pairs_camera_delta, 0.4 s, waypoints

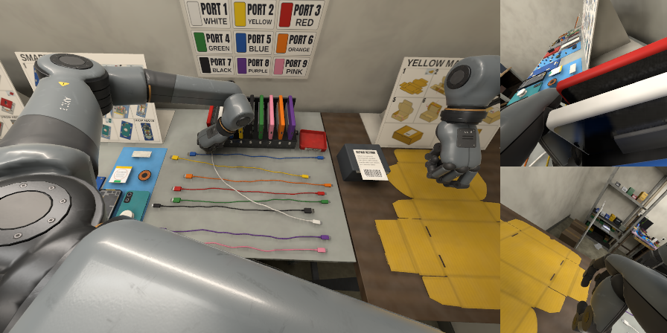R 464 18 468, 9 53 84, -11 85 -52, 13, tips 17 26 108, 26 67 109, 6 44 75, -13 40 67. L -144 -75 706, -4 39 92, 97 -21 13, 2, tips 12 -32 108, 25 -57 110, 6 -45 63, -14 -43 56. Base. Head 18 58. Camera 571, 0 -54 -84

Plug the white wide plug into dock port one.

R: position x=+0 y=-1 z=+2 rotation rx=-0.1 ry=+0.0 rz=+0.0 grip=+1 thumb thumb_x=+0 thumb_y=+0 thumb_z=+0 index index_x=+0 index_y=+0 index_z=+0 middle middle_x=+0 middle_y=+0 middle_z=+0 ring ring_x=+0 ring_y=+0 ring_z=+0 | L: position x=+0 y=-6 z=+4 rotation rx=+0.2 ry=+0.0 rz=-0.1 grip=-2 thumb thumb_x=+10 thumb_y=-19 thumb_z=-11 index index_x=-1 index_y=+19 index_z=-14 middle middle_x=+0 middle_y=+1 middle_z=+0 ring ring_x=+0 ring_y=+1 ring_z=+0 | base forward=+0 left=+0 turn_left=+0.0 | head pan=+0.1 tilt=+0.0
